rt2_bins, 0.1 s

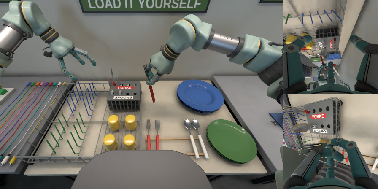R 525 -32 987, 15 42 -89, -53 -73 -43, 14, tips 0 25 109, 10 4 145, -9 3 145. L 594 278 1010, 8 -42 -90, 90 42 -11, 109, tips 0 63 146, 54 -31 147, -54 -31 146. Base. Head 0 46. Camera 107 1 1330, 69 0 -72, 0 -100 0

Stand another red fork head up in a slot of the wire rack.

0 138 144 132 145 120 142 254 128 128 128 128 128 128 128 128 128 128 128 128 128 128 128 58 128 128 128 128 128 128 128 128 128 128 128 128 128 128
